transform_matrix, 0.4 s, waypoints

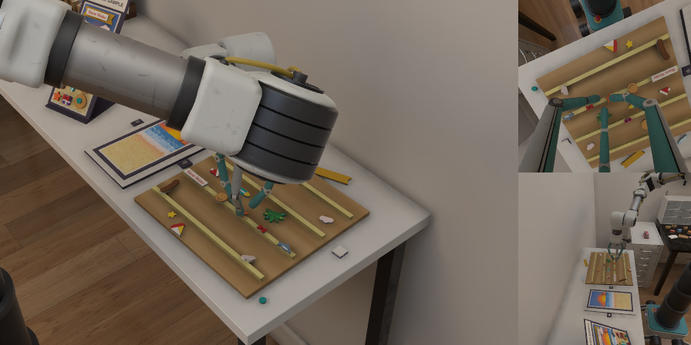R 456 -137 57, -3 2 -100, 75 66 -1, 21, tips 0 -17 200, 15 8 200, -14 8 200. Base. Camera -70 -912 925, 45 62 -65, 81 -59 0
matrix: -0.657 0.754 -0.030 0.456 0.753 0.657 0.023 -0.137 0.037 -0.008 -0.999 0.057; gripper: 0.021; thumb: 0.000 -0.017 0.200; index: 0.015 0.008 0.200; middle: -0.014 0.008 0.200
base: 0.000 0.000 0.000

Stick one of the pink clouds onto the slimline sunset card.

matrix: -0.224 0.974 -0.017 0.505 0.974 0.224 0.013 -0.170 0.017 -0.014 -1.000 0.057; gripper: 0.020; thumb: 0.000 -0.016 0.199; middle: -0.015 0.008 0.200
